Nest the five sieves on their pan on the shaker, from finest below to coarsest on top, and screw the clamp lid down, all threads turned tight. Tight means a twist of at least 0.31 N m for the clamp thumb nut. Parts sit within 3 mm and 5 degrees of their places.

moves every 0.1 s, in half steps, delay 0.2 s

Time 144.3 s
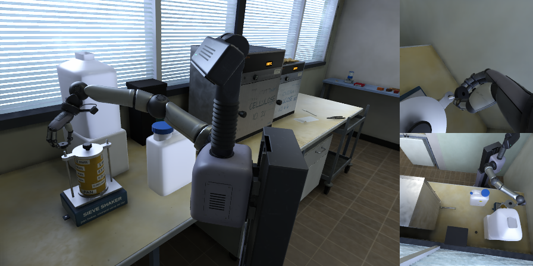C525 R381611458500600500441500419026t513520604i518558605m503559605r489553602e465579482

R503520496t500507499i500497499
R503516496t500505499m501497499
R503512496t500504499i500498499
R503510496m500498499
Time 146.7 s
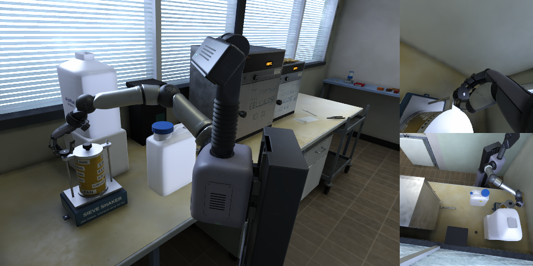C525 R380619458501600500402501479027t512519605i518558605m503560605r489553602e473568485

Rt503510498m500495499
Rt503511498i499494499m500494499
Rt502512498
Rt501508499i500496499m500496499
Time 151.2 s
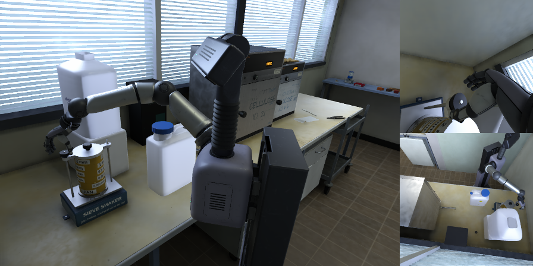C525 R375620457500600501401500510062t509499603i517573605m503573606r489573603e470565476

R468500510t502508501
R475500524t500510500
R484500534t497511500
R499500540t493510500
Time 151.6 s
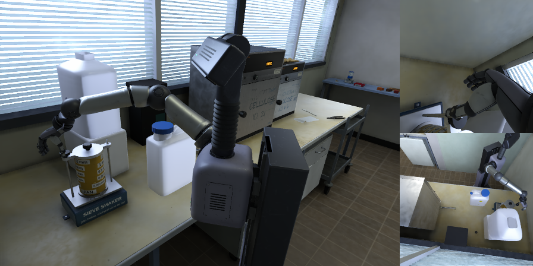C525 R370620455500600500401500510063t517497604i517573605m503573606r489573603e465568473

R513502541t491507500
R526502535t490501500
R537502521t488495500
R542502504t490490500
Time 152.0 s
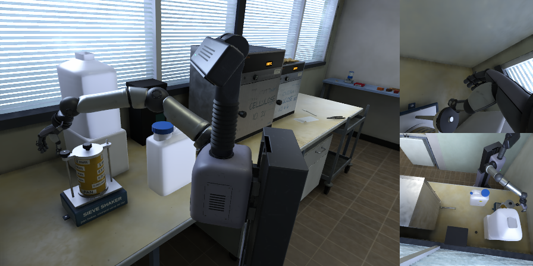C525 R368620460500600500401500511047t520514604i517573605m503573606r489573603e465570474

R539502487t494487501
R529500473t499486500
R517498464t502489500
R503500462t505493500
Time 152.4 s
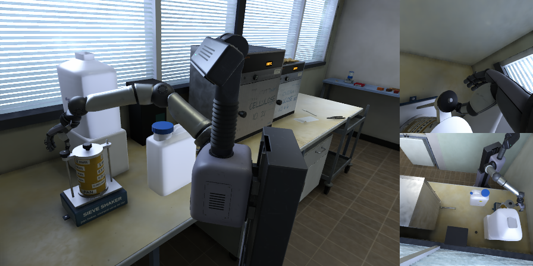C525 R374620463500600500401500510049t506511604i517573605m503573606r489573603e470566478

R490498466t507497501
R478500474t507501501
R471498482t507504501
R466500496t506507501
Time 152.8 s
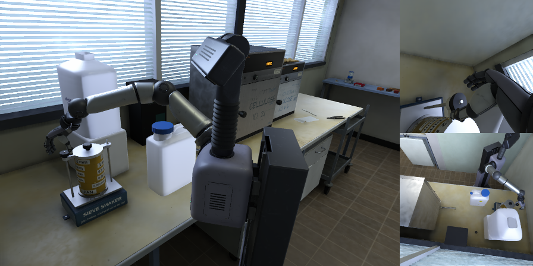C525 R375620457500600501401500510062t507499604i517573605m503573606r489573603e470564476

R468500510t503509501
R473500524t500510501
R482500531t497510500
Rt494509500
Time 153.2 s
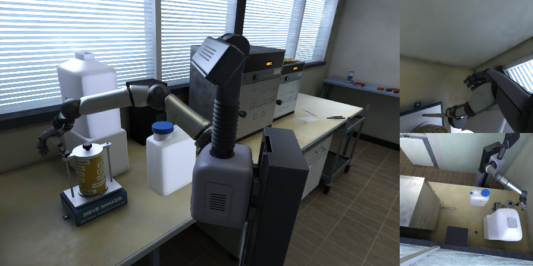C525 R370620455500600500401500510062t517498604i517573605m503573606r489573603e466568472

hold
Rt490502500
R503500507t490499500
Rt491497499
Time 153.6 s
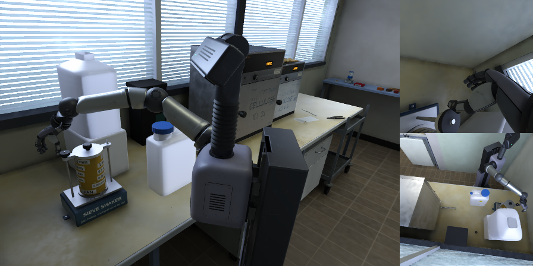C525 R367620459500600500401500511050t519510604i517573605m503573606r489573603e464570472

Rt492495499
Rt494494499
Rt496492500
R508498503t497491500
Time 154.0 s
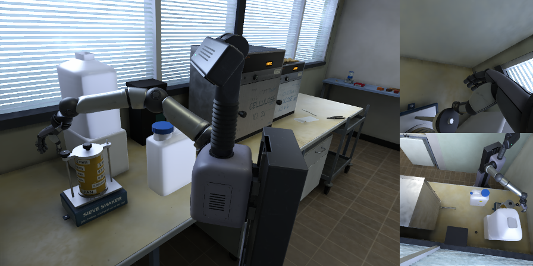C525 R367620459500600500401500510048t511512604i517573605m503573606r489573603e464570472

R512498512t498490500e507502518
R518498522t499489500
R530498524t500487500
R538498515t501486499
